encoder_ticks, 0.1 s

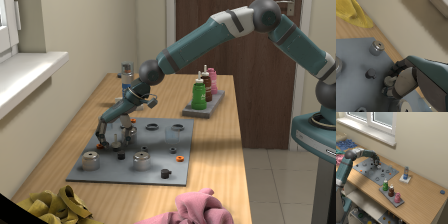R joints 19 40 82 22 0, 708 -210 832, 0 0 -100, 95 -33 0, 40, tips 15 19 124, 24 74 126, 6 74 126. Torso joints 473. Base. Camera 1145 991 1411, -42 -83 -35, -89 46 -1
2267,2499,2979,2294,2046,40,15,19,124,24,74,126,6,74,126,473,0,0,2048

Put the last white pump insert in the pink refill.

2267,2499,2981,2292,2046,33,15,25,124,24,69,126,6,68,126,473,0,0,2048
